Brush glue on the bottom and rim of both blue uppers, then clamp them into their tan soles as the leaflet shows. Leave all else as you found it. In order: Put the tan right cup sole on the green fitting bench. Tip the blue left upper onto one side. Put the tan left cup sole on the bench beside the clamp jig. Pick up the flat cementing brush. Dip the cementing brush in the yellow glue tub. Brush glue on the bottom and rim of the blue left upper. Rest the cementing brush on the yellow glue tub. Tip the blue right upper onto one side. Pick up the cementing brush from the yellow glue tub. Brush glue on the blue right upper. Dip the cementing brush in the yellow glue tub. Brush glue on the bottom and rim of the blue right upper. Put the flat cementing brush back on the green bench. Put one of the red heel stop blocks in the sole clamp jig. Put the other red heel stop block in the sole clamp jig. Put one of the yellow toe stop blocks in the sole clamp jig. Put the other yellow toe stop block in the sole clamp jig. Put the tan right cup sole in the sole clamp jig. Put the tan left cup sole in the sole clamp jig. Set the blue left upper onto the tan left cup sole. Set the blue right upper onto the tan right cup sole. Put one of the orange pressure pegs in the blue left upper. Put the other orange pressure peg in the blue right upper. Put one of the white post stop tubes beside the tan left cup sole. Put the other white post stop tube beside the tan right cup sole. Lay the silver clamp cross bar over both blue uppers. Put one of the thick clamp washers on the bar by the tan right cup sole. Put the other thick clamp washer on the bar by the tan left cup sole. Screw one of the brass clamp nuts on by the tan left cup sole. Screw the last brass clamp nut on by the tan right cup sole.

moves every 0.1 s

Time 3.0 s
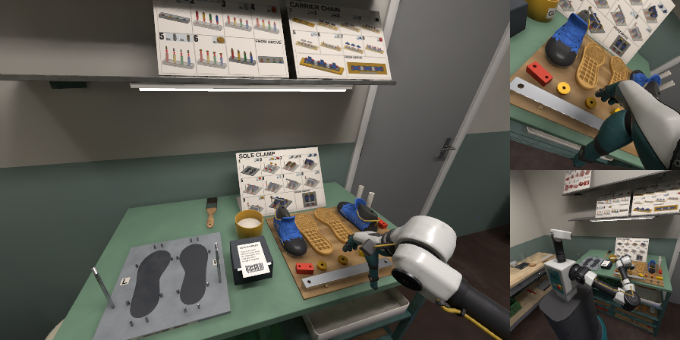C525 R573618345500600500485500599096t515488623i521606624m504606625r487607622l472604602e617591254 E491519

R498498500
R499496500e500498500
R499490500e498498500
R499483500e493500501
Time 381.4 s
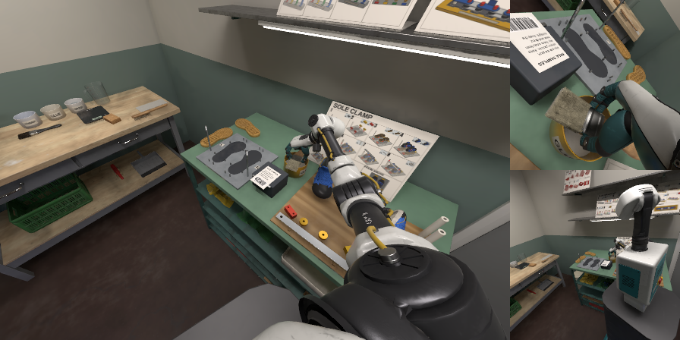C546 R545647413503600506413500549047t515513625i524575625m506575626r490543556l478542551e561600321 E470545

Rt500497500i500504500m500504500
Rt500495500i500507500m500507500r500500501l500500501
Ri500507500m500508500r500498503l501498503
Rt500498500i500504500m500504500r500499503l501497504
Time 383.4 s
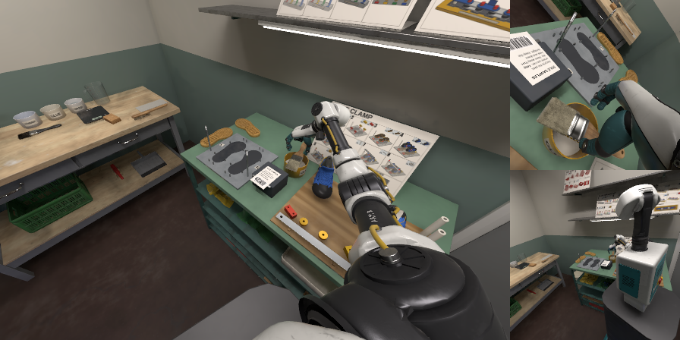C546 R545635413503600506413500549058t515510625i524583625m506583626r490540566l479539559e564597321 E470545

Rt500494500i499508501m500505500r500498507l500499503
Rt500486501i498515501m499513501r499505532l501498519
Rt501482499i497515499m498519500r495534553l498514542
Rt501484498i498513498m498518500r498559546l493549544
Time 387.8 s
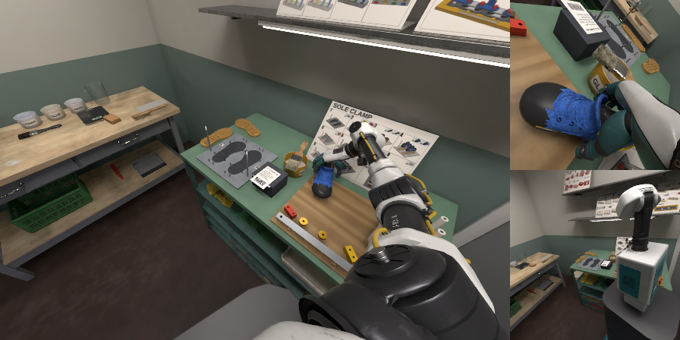C546 R577654396500600500407500538082t515498625i521595625m504596626r488596622l472596606e580592314 E470545

hold
Ri500495500m500495500r500495500
Rt500502500i500495500m500495500r500495500l500496501
Rt500502500i500495500m500495500r500495500l500493501
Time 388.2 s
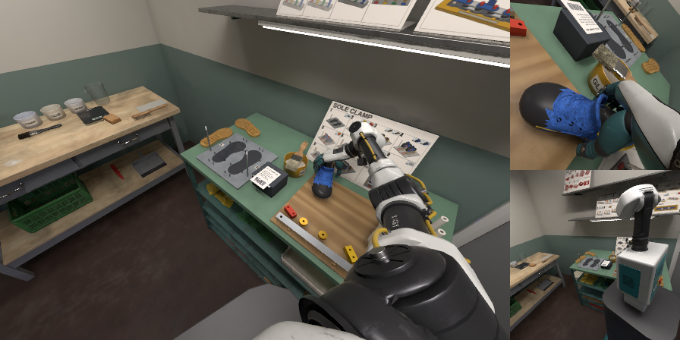C546 R577654396500600500407500538072t515502625i521588625m504589626r488589622l472590609e580592314 E470545

Rt500502500i500495500m500495500r500495500l500493501
Rt500502500i500495500m500495500r499500500l500494500
Rt500502500i500495500m500495500r500501500l500495500
Ri501500500m500499500l500495500
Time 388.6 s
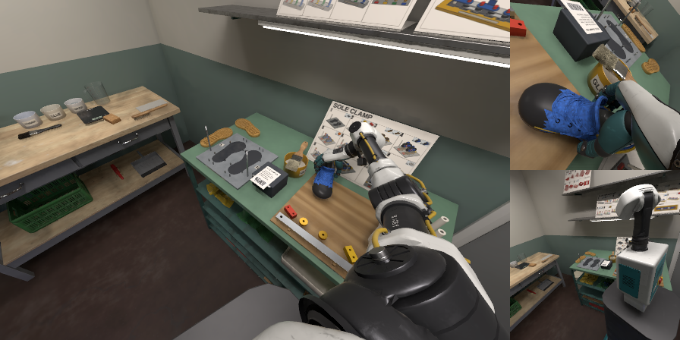C546 R577654396500600500407500538064t515504625i521583625m504584626r487588622l472582609e580592314 E470545

Rt500502500i500501500m500501500l500495500
Rt500502500l500495500
Rt500502500l501500500
Rt500502500l500502500
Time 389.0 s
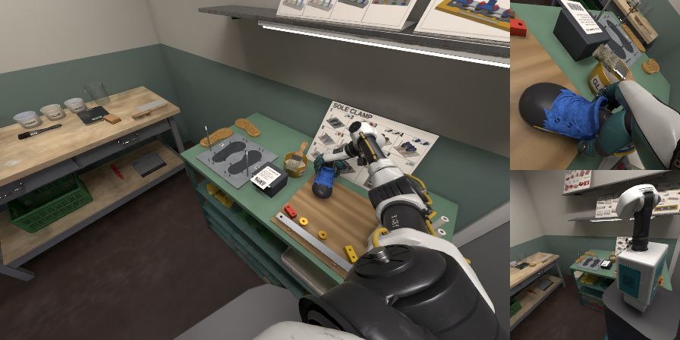C546 R577654396500600500407500538063t515506625i521584625m504585626r488588622l472579609e580592314 E470545

Rt500503500
hold
Rt500503500
hold
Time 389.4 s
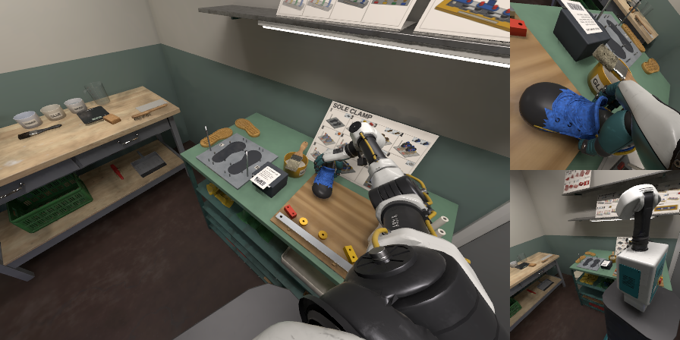C546 R577654396500600500407500538061t515508625i521584625m504585626r488588622l472581609e580592314 E470545

Rt500501500i500499500m500499500
Rt500510499i500494500m500496499r500498500
Rt501522497i500488499m500494499r500497500
Rt502530495i500484499m500492499r500496500
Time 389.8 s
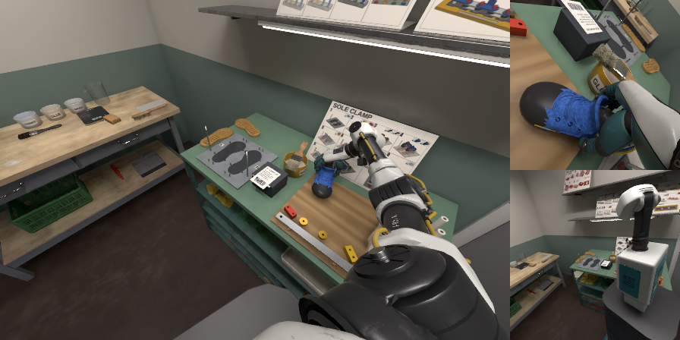C546 R577654396500600500407500538056t515512625i521582625m504583625r488586622l472581609e580592314 E470545

Ri499485498m500492499r500496500l500499500
Rt502530494i499481497m500488498r500496500l501497500
Rr500496500
Rl500497500
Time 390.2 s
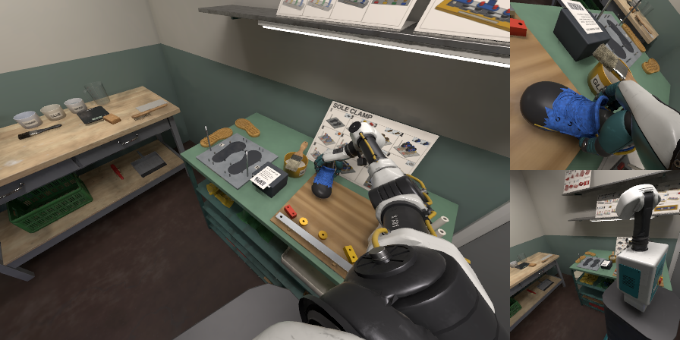C546 R577654396500600500407500538055t516512625i521581625m504582625r488583622l472580609e580592314 E470545

Rm500490498r500497500l500497500
hold
R499495497
R498486495
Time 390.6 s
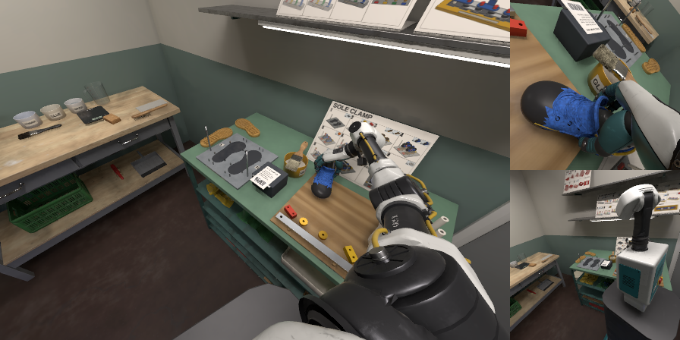C546 R577654396500600500407500538055t516511625i521581625m504582625r488582622l472579609e580592314 E470545

R498477491500500499500
R501475485498497493500t500531493r500497500l501497500
R505478480496494487500
R511484478495492479500
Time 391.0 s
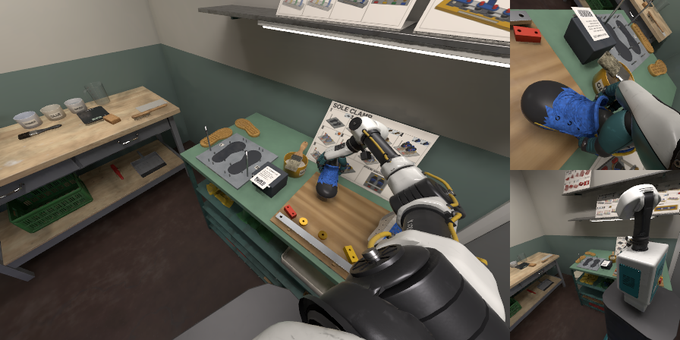C546 R579645390514599497406514532055t517512625i520581625m504582625r487582622l472578609e588588308 E470545

R517489476494491473500
R522493473493490469500
R524495472494489468500t498531493
R525496471494489467500
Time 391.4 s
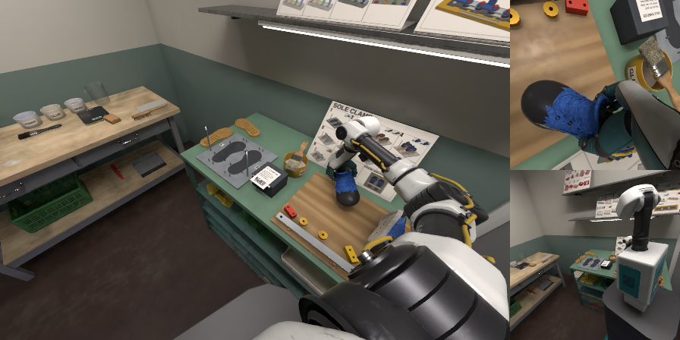C546 R590644380556583494418556516055t516512624i520581625m504582625r487582622l472578609e594586304 E470545

R524496472495489469500
R521496474495491472500
R519496478496493477500
R513497483497495483500
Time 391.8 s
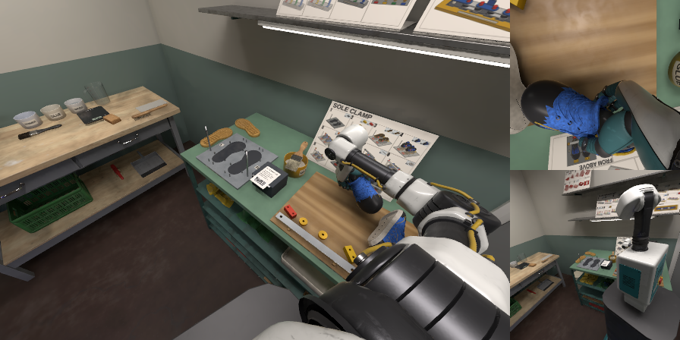C546 R600642371582557498443582503055t516512624i520582625m504582625r487582622l472578609e596588299 E470545

R509497488498496488500
R504497493
R501497497499499498500
hold
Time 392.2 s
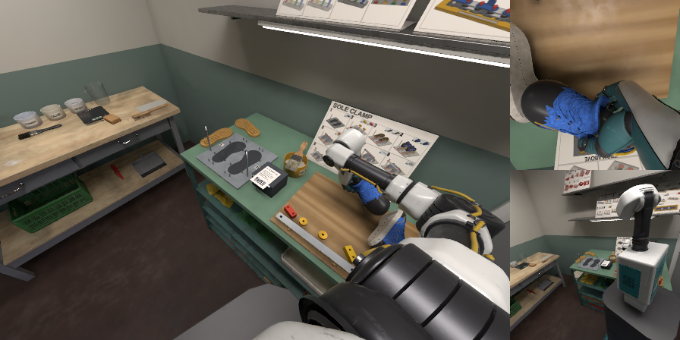C546 R602642369586550500450586500055t516512624i520582625m504582625r487582622l472578609e597588297 E470545

Rt497530493m501490498l500498500
hold
hold
hold
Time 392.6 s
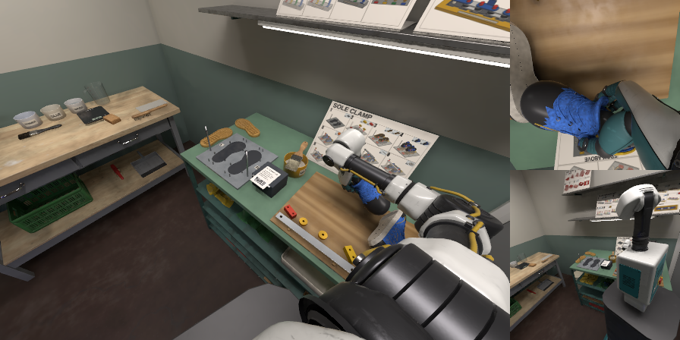C546 R602642369586550500450586500055t515512624i520581625m504582625r487582622l472579609e597589297 E470545

R499498499
R499498499500500499500
hold
hold
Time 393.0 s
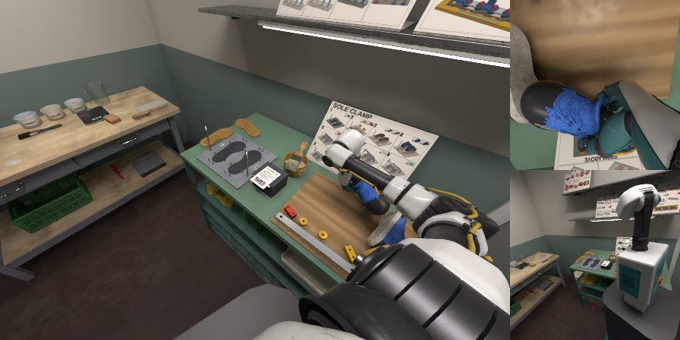C546 R602642369587550500450587500055t515512624i520581625m504582625r487582622l472579609e596590297 E470545

hold
B502501498
B507505494
B514510487
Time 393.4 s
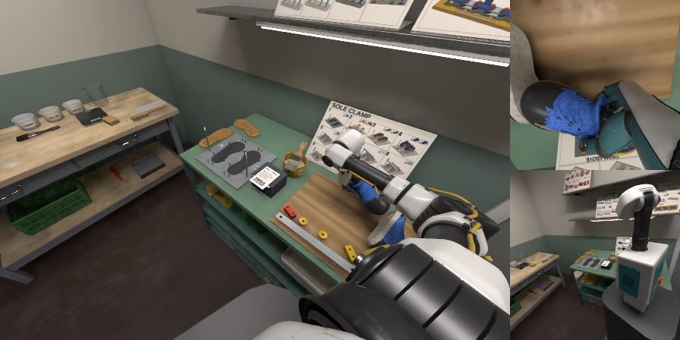C546 R601642369587550500450587500055t515512624i520581625m504582625r487582622l472579609e595590298 E470545

B522516480
B530520473
B537524467
B542528462
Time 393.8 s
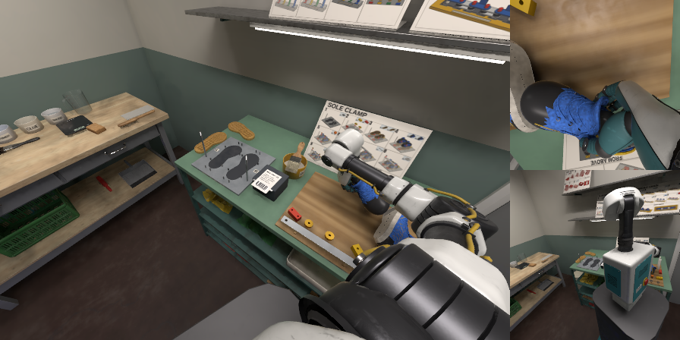C546 R601641369587550500450587500055t515512624i520581625m504582625r487582622l472579609e597590298 E470545

B545531459
B548532457
B550533455
B552534453
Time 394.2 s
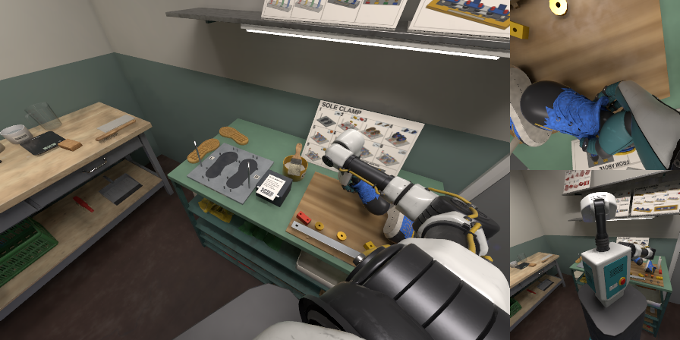C546 R602642369587550500450587500055t515512624i520581625m504582625r487582622l472579609e598590298 E470545

Rt499530494r501496499l500497501 B551533454
B550532456
B545530459
B541528463
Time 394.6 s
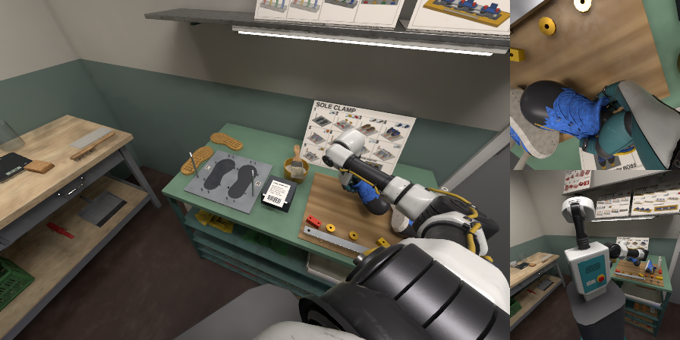C546 R603642369587550500450587500055t515512624i521581625m504582625r488582622l472579609e599590297 E470545

Ri500482498l500499500 B536524467
B529519473
B522515480
B515511487
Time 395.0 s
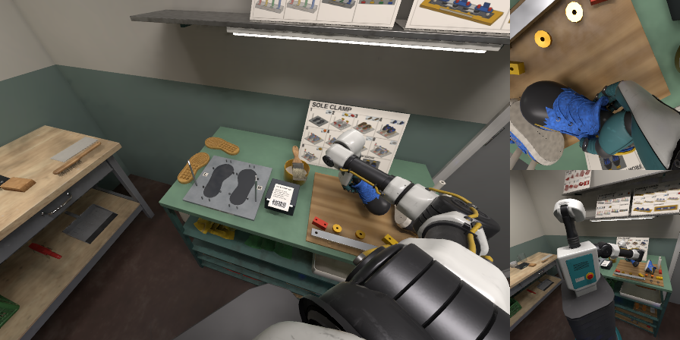C546 R603642369587550500450587500055t515512624i521581625m504582625r488582622l472579609e598590297 E470545

B507505493
hold
hold
hold
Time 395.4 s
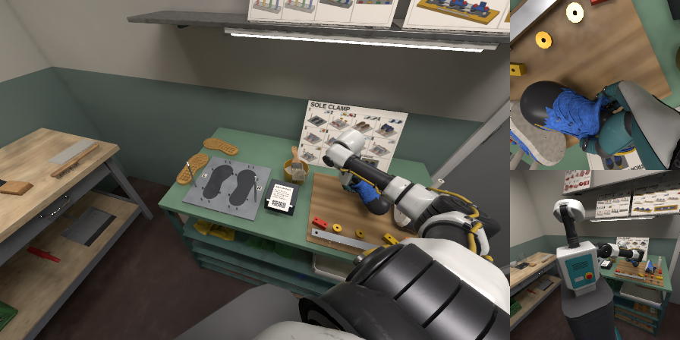C546 R602642369587550500450587500055t515512624i521581625m504582625r488582622l472579609e596590297 E470545

hold
hold
hold
Rt500530494r500497499l500498500
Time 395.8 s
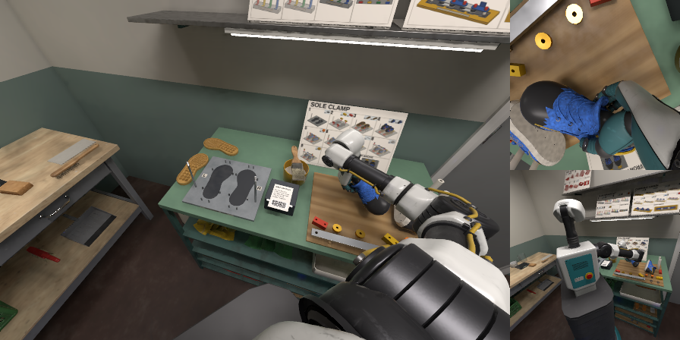C546 R602642369587550500450587500055t515512624i521581625m504582625r488582622l472579609e597590297 E470545

hold
hold
hold
R503503497500501498500
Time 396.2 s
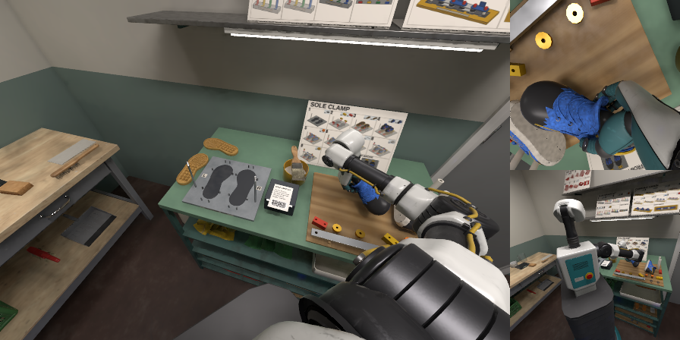C546 R602642369587550500450587500055t515512624i521581625m504582625r488583621l472579609e596590297 E470545

R507509496500501496500
R509516497500501493500
R509517498500500490500
R506516498500500489500
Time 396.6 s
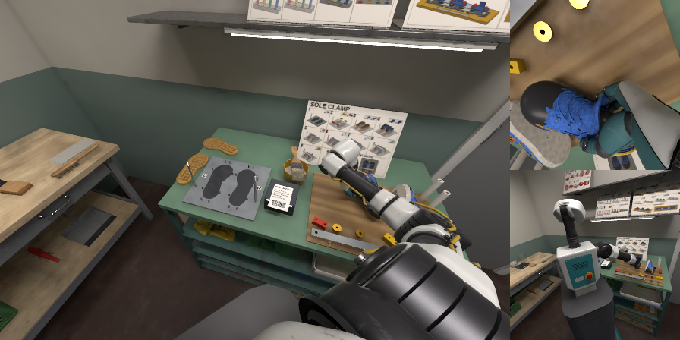C546 R607649368592540499460592501055t515512624i521581625m504582625r488583621l472579609e591600295 E470545

R503512499500500491500
R500506499500499495500
R499500499500499497500
hold
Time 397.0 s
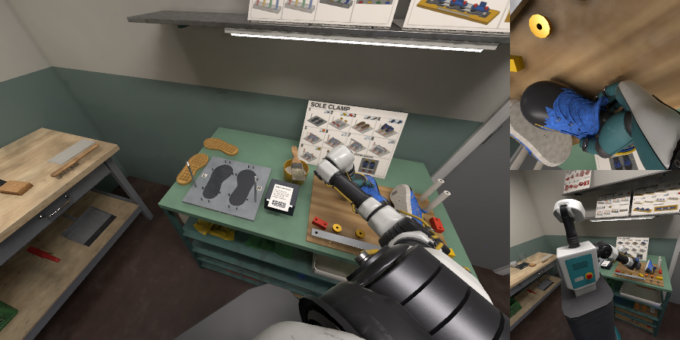C546 R607652368594534499466594500055t515512624i521581625m504582625r488583621l472579609e585607295 E470545

hold
R500498499500500500500
hold
R499497499
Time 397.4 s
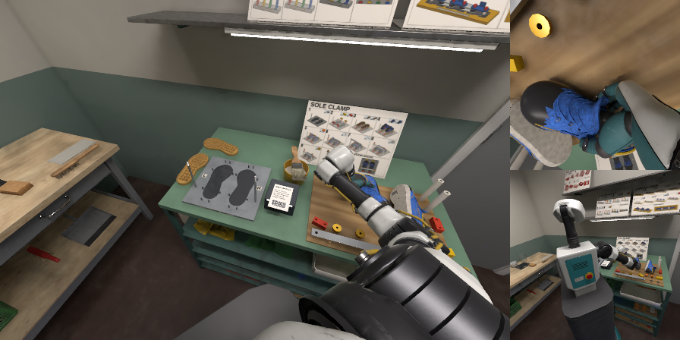C546 R608652368594534499466594500055t515512624i521581625m504582625r488583621l472579609e585608295 E470545

R499498499
R499500499
R499503498
R498503499
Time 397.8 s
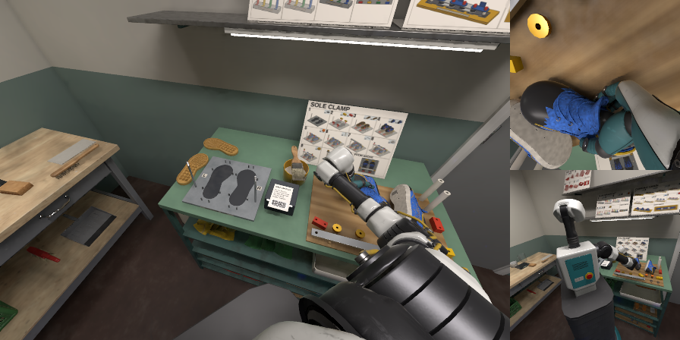C546 R608653368594534499466594500055t515512624i521581625m504582625r488583621l472579609e584608295 E470545

R498503499t501530494
R499503499
R499496499
hold
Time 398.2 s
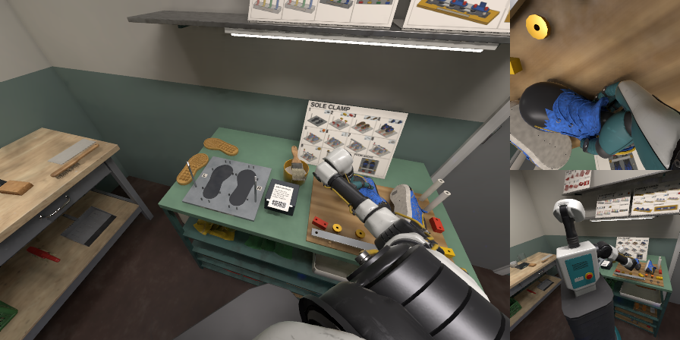C546 R608654368594534499466594500055t514511624i521581626m504582625r488583621l472579609e583609295 E470545

Rt504531494i500483497m500490498
hold
hold
hold
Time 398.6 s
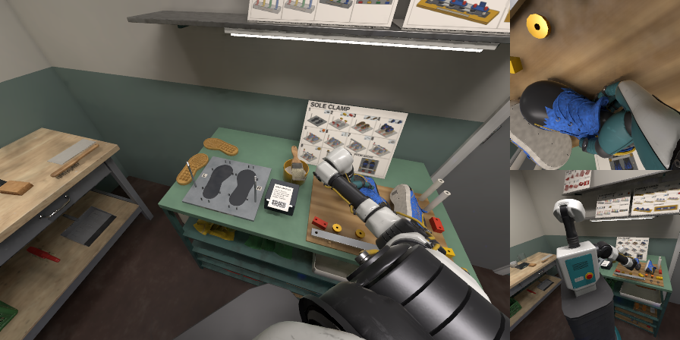C546 R608653368594534499466594500055t515512624i521581625m504582625r488583621l472579609e584609295 E470545

R499498499t501519498i499489499m500494499r500498500
Rt500503500i500498500m500499500r500499500l500499500
Rt500498500i500502500m500502500r500502500l500502500
Rt500497500i500504500m500504500r500504500l500503500
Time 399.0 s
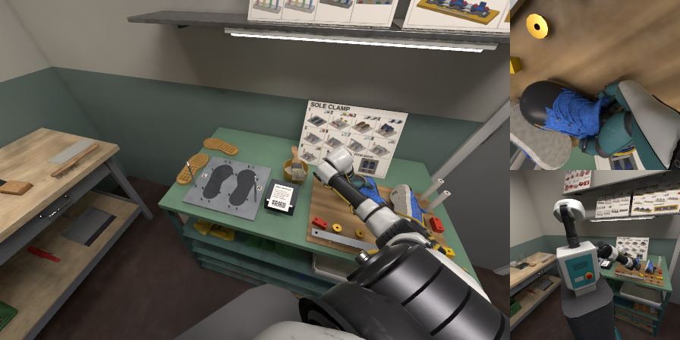C546 R608654368594534499466594500059t515509624i521583625m504584625r488584621l472580609e584609295 E470545

Rt500493500i500507500m500507500r500508500l500509500
Rt500494500i500506500m500506500r500507500l500511499
Rt500497500i500502500m500503500l501505500
Rt500501500m500499500
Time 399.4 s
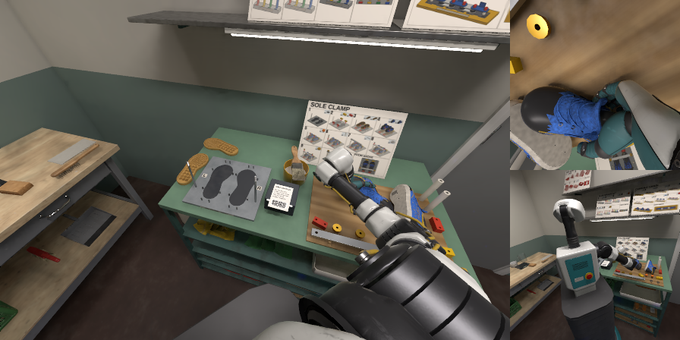C546 R608653368594534499466594500070t515504624i521588625m504590625r488593621l472590609e584609295 E470545

Rl500499500
Rl500501500
R499497499t500501500m500498500r500499500
Rr500498500
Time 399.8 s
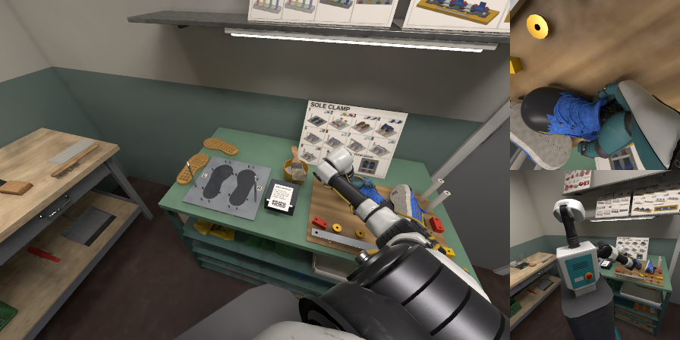C546 R608653368594534499466594500068t515506624i521588625m504590625r488592621l472591609e584609295 E470545

R496497499500500501500m500497500
R487498499500500503500
R479498500500500504500
R476498500500500504500r500498500
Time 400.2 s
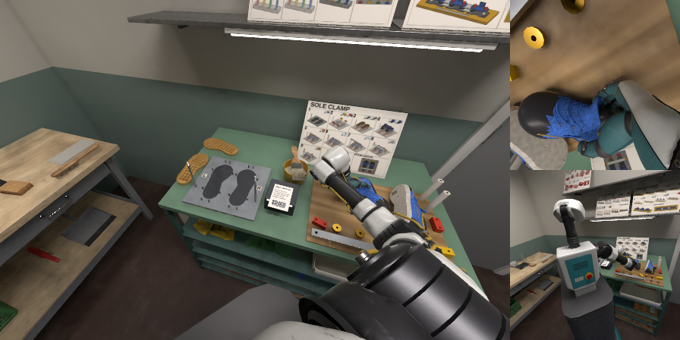C546 R602653368593538499462593500067t515506624i521588625m504589626r488591621l473590609e583610295 E470545

R476497500501500504500m499498499r500497500
R476497499500500505500m499499499
R475496500500500506500
R474494500500500507500m500501500
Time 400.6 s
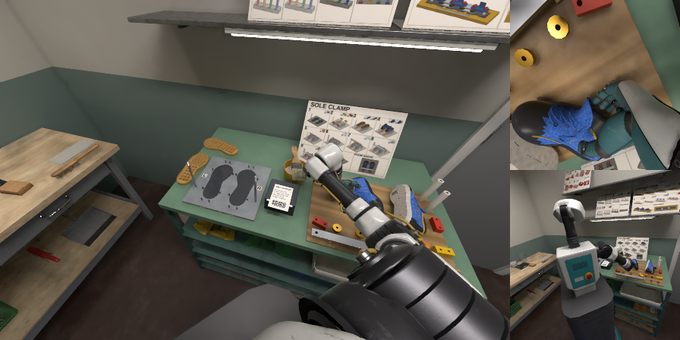C546 R592653368589545499455589500067t515506624i521588625m503587625r488588621l473590609e579612296 E470545

R477491499500500510500
R486485500500501514500
R493482500500501516500
R497483499500500515500
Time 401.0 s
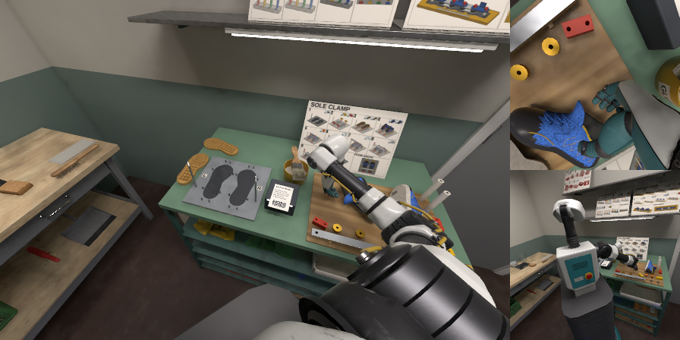C546 R586648368579561499439579501067t515506624i521588625m504588625r488588621l473590609e586604297 E470545

R498487498500500512500
R498492498
hold
R499498500
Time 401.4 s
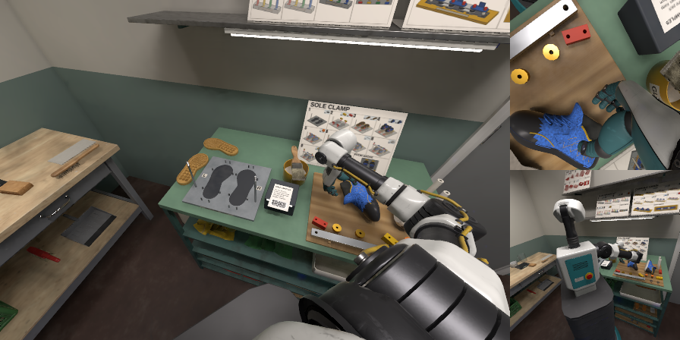C546 R585646368574567499433574501067t515506624i521588625m504588625r488588621l473590609e594593298 E470545

hold
hold
hold
R499492499
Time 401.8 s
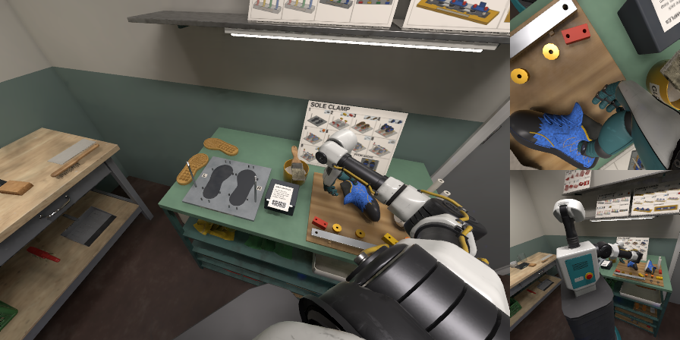C546 R585646368574567499433574501067t515506624i521588625m504588625r488588621l473590609e594593298 E470545

R499485499
R499483500
R499485499
R499490499
